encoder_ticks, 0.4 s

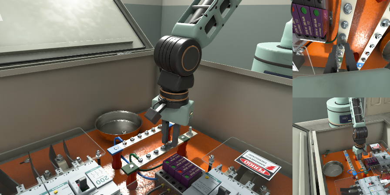R joints 5 70 1 64 -1 46 -24, 718 -60 693, 0 0 -100, 34 -94 0, 15. Torso joints 92. Camera 1042 218 1005, -61 -69 -39, -76 65 2
2107,2847,2055,2778,2035,2566,1772,15,92

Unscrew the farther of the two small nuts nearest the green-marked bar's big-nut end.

2045,2847,1933,2781,2198,2575,2232,15,91
